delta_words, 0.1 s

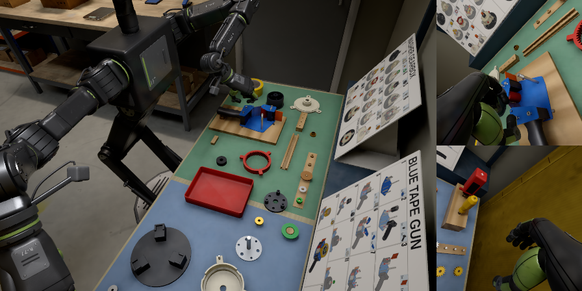R -277 478 147, -16 98 -12, 65 1 -76, 62, tips 15 8 124, 21 85 125, 4 85 125, -12 86 122, -27 84 111. L 54 676 918, 5 96 27, -99 0 16, 9, tips 18 -30 106, 18 -65 108, 6 -44 74, -10 -40 66, -22 -39 60. Base. Camera 799, -5 70 71, 100 7 0

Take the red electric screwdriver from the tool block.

R right 1 up 1 away 2 open 1t500500500i500500500m500500500r500500500l499504499 L right 1 away 1 close 1t500500500i501500500m500500500r500500499l500500500 B498489516
